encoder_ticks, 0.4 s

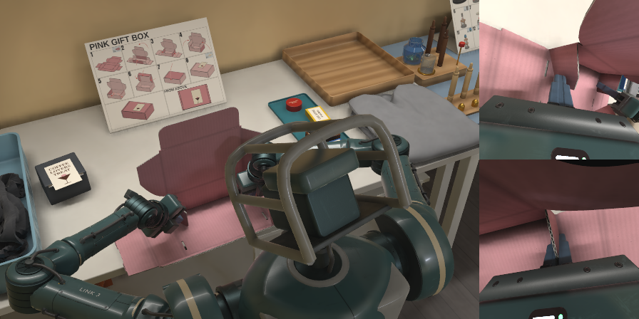R joints 85 30 -91 94 -113 78 -115, 547 -104 797, 35 1 -94, 2 -100 0, 2. L joints 94 51 -107 109 75 -36 76, 528 122 821, 46 -48 -74, 4 -83 56, 0. Torso joints 260. Base. Camera -465 311 1823, 73 -27 -63, -38 -92 -4
3013,2390,1012,3116,763,2931,742,2,3123,2626,831,3283,2905,1641,2913,0,260,0,0,2048

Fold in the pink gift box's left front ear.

2992,2387,1000,3102,755,2905,726,0,3165,2787,815,3365,3057,1572,2637,0,262,0,0,2048
